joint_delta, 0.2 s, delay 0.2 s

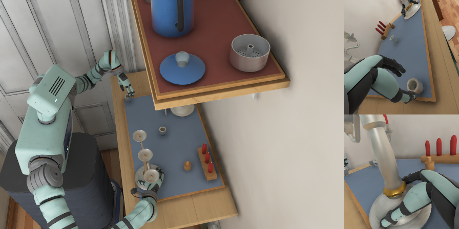R joints 40 68 -36 106 144 -47 9, 467 -141 33, -40 77 -50, 86 51 8, 81, tips 14 -11 103, 20 89 104, 7 91 105. L joints 13 49 36 136 136 -134 38, 354 333 85, 0 0 -100, -69 72 0, 46, tips 13 -10 105, 20 -68 105, 5 -69 105. Torso joints 166. Base. Camera 566 -798 1273, 1 63 -78, 100 -5 -3

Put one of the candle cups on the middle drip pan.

R503500495498498498505500t496501500i500499501m493495502 L497485495498486497489501t500501500i500500500m500500500 B500500500
